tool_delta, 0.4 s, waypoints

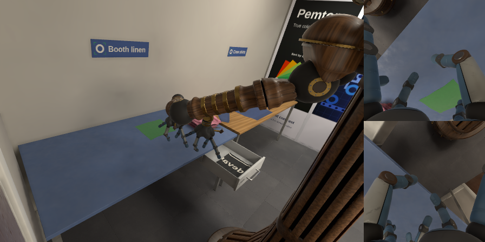R 229 714 1007, 0 100 0, -71 0 -71, 48, tips 0 -34 179, 146 0 157, 0 33 179, -145 0 159. L 37 716 1092, 0 100 0, -70 0 -71, 48, tips 0 34 179, 137 0 165, 0 -34 179, -146 0 158. Base. Camera 1703, 7 47 88, 99 -14 0

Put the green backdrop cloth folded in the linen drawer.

R500500500500500500501t500500500i500500500m500500500r497500498 L500500500500500500499t500500500i505500495m500500500r500500500 B507584499
